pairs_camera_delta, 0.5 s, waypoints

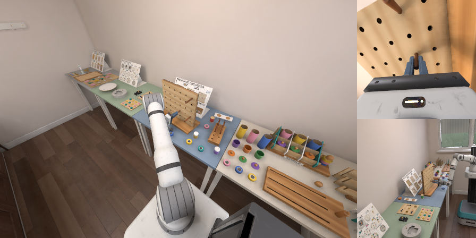R -18 -48 1037, 68 -53 51, -15 58 80, 11. Base. Head -51 42. Camera 790, 0 -74 -67

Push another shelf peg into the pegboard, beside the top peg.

position x=+1 y=-1 z=+1 rotation rx=+0.2 ry=+0.0 rz=+0.0 grip=+17 | base forward=+0 left=+0 turn_left=+0.0
